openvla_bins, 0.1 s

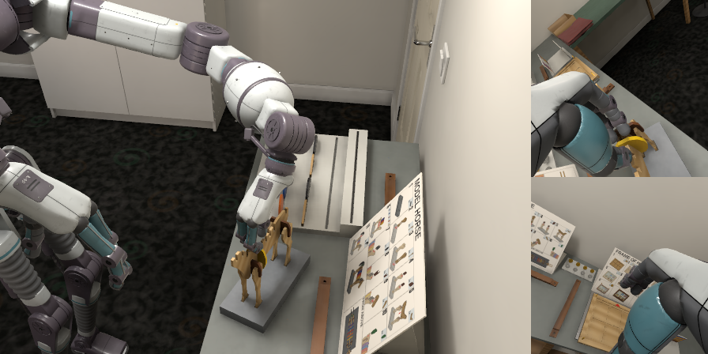R -269 116 824, 2 76 65, 95 18 -24, 119, tips 21 -14 152, 30 130 154, 6 130 155. L -17 133 1307, 3 72 70, 47 -62 62, 16, tips 22 -40 153, 34 -76 155, 9 -76 155. Base. Camera 1152, -2 -76 -65

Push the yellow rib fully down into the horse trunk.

128 128 128 128 128 128 255 128 128 128 128 128 128 128 128 128 128 127 129 131 129 126 33 128 128 128 128 128 128 128 128 128 128 128 128
